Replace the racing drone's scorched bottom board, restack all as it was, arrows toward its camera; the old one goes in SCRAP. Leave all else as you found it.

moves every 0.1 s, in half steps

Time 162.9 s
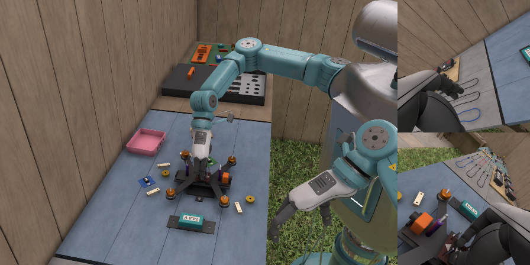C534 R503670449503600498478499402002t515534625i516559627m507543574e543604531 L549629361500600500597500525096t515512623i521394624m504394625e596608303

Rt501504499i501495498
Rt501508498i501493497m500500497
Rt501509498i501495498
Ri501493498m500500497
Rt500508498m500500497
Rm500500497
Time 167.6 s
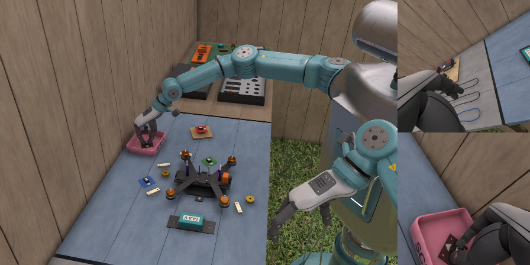C534 R451680507500600497402499478001t515535625i516557626m507545565e541610527 L549629361500600500597500525096t515512623i521394624m504394625e596608303

hold
Rt501506498i501495498
Rt500502499i500498499m500500501
Rt499499500i500501500m500500501
Rt500498500i500501500
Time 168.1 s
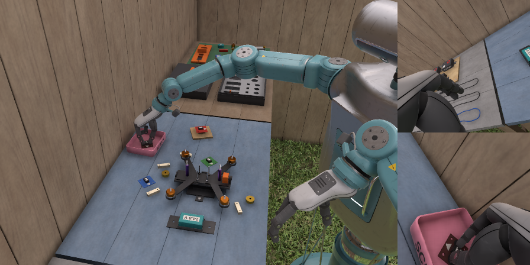C534 R451680507500600497402499478002t515534625i516559626m507545565e541610527 L549629361500600500597500525096t515512623i521394624m504394625e596608303

Rt500498500i500502500
Rt500497500i500502500
Rt500495500i499506500m500500501
Ri499506500m500500502
Rm500497505
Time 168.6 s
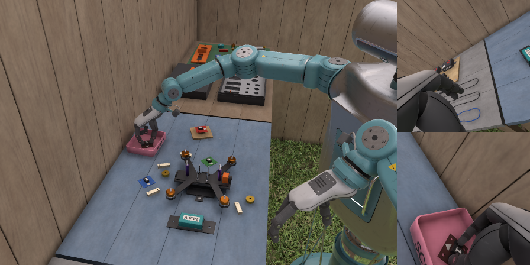C534 R451680507500600497402499478010t515529625i515564626m507545567e541610527 L549629361500600500597500525096t515512623i521394624m504394625e596608303

Rm500498505
hold
Rm499500502
R500496500m499500502
R500486500
